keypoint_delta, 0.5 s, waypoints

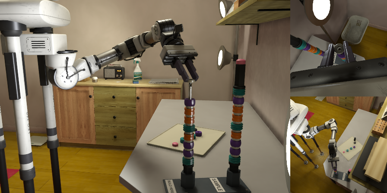R 140 122 855, 31 67 -67, -91 -1 -42, 25. Base. Camera 499, 0 21 98, 100 1 0

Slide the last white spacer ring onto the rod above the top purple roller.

R499539499480500491525500512 B500500500
